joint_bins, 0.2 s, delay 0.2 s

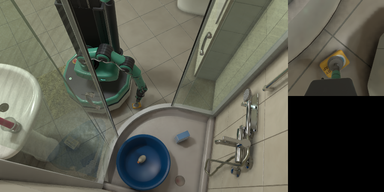R joints -84 62 45 59 -31 26 121, 161 342 20, 21 -17 -96, -16 -98 14, 0. Torso joints 144. Camera 851 455 1834, -40 -3 -92, -12 99 2

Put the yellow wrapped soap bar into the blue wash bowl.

127 112 130 139 129 135 128 0 128
